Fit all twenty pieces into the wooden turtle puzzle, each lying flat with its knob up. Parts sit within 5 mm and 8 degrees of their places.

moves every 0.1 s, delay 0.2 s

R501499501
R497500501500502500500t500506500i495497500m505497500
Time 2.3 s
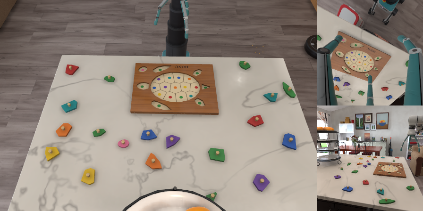C553 R520691517500600500600500492175t500404700i583548700m417548700e441630561

R491501500500505500500t500512500i490494500m510494500
R477504498500512500500t500512500i490494500m510494500
R461507496500521500500t500511500i491495500m509495500
R443510494500529500500t500511500i490495500m510495500
R430513493500536500500t500511500i490495500m510495500
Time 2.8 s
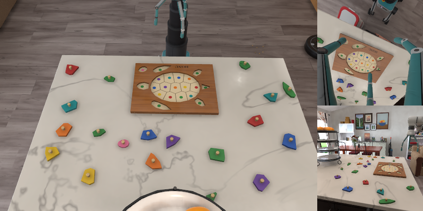C553 R516692516500600500599500485154t500417700i573542700m427542700e439630562

R421517492500540500500t500511500i491495500m509495500e452508533
R418520492500542501500t500511500i491494500m509494500
R417521491500542501500t500511500i491494500m509494500
R418522491500542501500t500511500i490494500m510494500
R418524491500542501500t500511500i490494500m510494500
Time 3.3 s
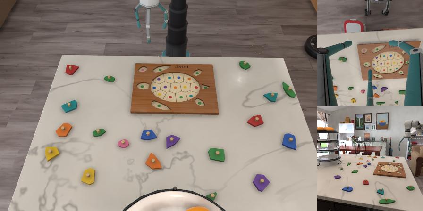C553 R487698512501600500579500438119t500435700i558533700m442533700e421634573

R417526491500542501500t500511500i490494500m510494500e469512533
R417527492500542501500t500511500i490494500m510494500
R417526492499543501500t500512500i490494500m510494500
R417526492499543501500t500512500i490494500m510494500
R417526491499543501500t500512500i489494500m511494500
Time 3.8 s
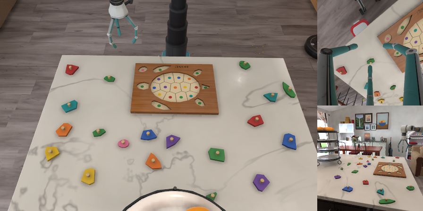C553 R454709508500600501531500405083t500453700i542524700m458524700e407639585

R417524491500542501500t500505500i490495500m510495500e489509516
R417523491500542501500t500506500i495498500m505498500
R418521491499542501500t500503499i498499499m502499499
R417519492499542501500t500510498i491494498m509494498
R421517492499540501500t500501500i499499500m501499500
